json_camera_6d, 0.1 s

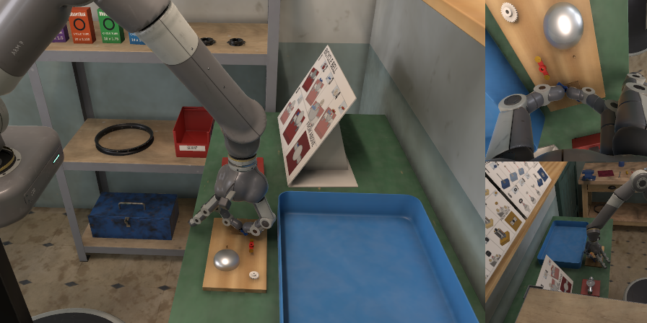R -1 155 1011, 0 85 53, -90 -23 36, 2, tips 0 -15 158, 30 113 167, 0 10 160, -30 113 167. Camera 1517, 0 -85 -53
{"arm": {"position": [-0.001, 0.155, 1.011], "rotation": [-0.429, 0.481, -0.764, -0.903, -0.232, 0.361], "gripper": 0.002, "thumb": [0.000, -0.015, 0.158], "index": [0.030, 0.113, 0.167], "middle": [0.000, 0.010, 0.160], "ring": [-0.030, 0.113, 0.167]}}

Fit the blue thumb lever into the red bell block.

{"arm": {"position": [-0.001, 0.150, 1.008], "rotation": [-0.429, 0.481, -0.764, -0.903, -0.232, 0.361], "gripper": 0.000, "thumb": [0.000, -0.012, 0.156], "index": [0.030, 0.115, 0.166], "middle": [0.000, 0.006, 0.158], "ring": [-0.030, 0.115, 0.166]}}
